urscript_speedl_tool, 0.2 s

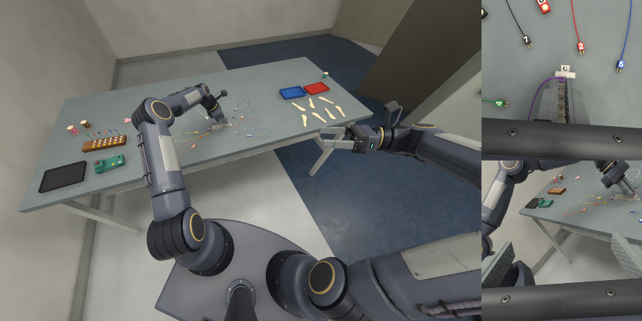R 266 378 344, -93 23 27, 35 42 84, 110. L -86 632 694, 44 88 15, 33 0 -94, 7. Camera 1520, 0 83 56, 100 0 0

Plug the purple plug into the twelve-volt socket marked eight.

speedl(in_tool([0.000, 0.000, 0.000, 0.00, 0.00, 0.00]), a=5) # right
rq_move(0) # right
speedl(in_tool([-0.004, 0.000, 0.009, 0.00, 0.00, 0.00]), a=5) # left
rq_move(238) # left
